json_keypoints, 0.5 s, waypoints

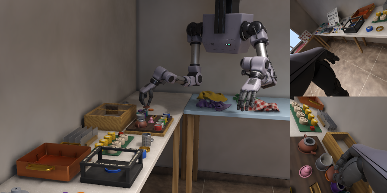R 501 -282 131, 0 0 -100, 84 -54 0, 6, tips 15 34 124, 21 56 126, 5 54 125, -12 43 57, -28 40 51. L 592 425 246, 0 0 -100, -100 0 0, 96, tips 15 12 123, 26 -105 124, 5 -106 125, -16 -106 122, -40 -102 103. Base. Camera 2155 1108 628, -75 -63 -20, -65 76 0
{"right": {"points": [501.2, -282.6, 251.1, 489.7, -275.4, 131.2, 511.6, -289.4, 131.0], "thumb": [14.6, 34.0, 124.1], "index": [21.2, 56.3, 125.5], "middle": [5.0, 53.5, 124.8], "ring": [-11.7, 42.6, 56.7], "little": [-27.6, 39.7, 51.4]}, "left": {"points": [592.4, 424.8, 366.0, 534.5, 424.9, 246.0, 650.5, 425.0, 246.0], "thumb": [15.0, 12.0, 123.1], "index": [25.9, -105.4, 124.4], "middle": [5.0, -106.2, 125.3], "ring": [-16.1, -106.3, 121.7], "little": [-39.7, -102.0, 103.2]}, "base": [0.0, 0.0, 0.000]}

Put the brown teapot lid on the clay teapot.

{"right": {"points": [610.0, -224.9, 251.5, 600.5, -221.4, 131.5, 619.6, -227.6, 131.5], "thumb": [15.7, 40.6, 122.3], "index": [21.3, 50.4, 123.8], "middle": [5.0, 52.6, 124.2], "ring": [-11.6, 42.6, 56.3], "little": [-27.6, 40.5, 51.2]}, "left": {"points": [592.4, 424.8, 365.9, 534.5, 424.8, 245.9, 650.5, 424.8, 245.9]}, "base": [-0.1, 0.0, 0.000]}
